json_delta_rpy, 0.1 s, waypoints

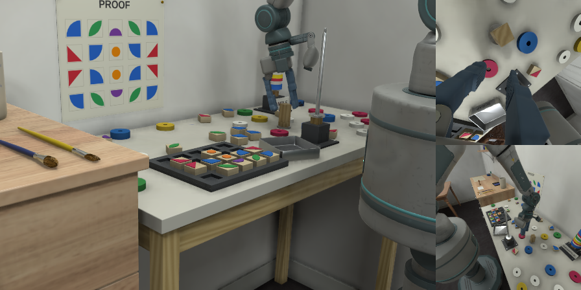R 476 -212 86, -27 -10 -96, -88 -38 29, 42. Base. Camera -150 1013 348, 56 -78 -28, -80 -59 4

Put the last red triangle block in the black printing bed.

{"arm": {"position": {"x": -92.4, "y": -43.1, "z": -10.0}, "rotation": {"roll": -0.4, "pitch": -0.3, "yaw": -5.1}}, "base": {"forward": 0.3, "left": -1.1, "turn_left": 0.0}}
